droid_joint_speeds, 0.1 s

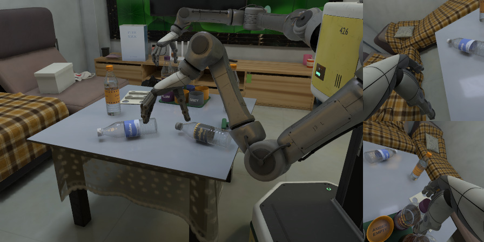R joints 37 87 -32 75 107 -60 -28, 616 -658 708, -1 2 -100, 93 37 0, 85, tips 10 0 134, 25 101 136, 6 101 135, -11 101 131. L joints 40 -5 -30 110 -7 -115 38, 596 0 684, 0 0 -100, -100 0 0, 104, tips 9 10 133, 25 -112 135, 6 -113 135, -11 -113 131. Torso joints 422. Base. Camera 570 801 1022, -2 -92 -40, -100 2 0

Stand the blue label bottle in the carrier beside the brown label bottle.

[0.09, 0.12, -0.05, 0.37, -0.23, 0.12, 0.78, 0.13, 0.000, 0.000, 0.000, 0.000, 0.000, 0.000, 0.000, 0.000, 0.000, 0.000, 0.000, 0.000, 0.00, 0.00, 0.00, 0.00, 0.00, 0.00, 0.00, 0.00, 0.000, 0.000, 0.000, 0.000, 0.000, 0.000, 0.000, 0.000, 0.000, 0.000, 0.000, 0.000, 0.000, 0.000, 0.000, 0.00]
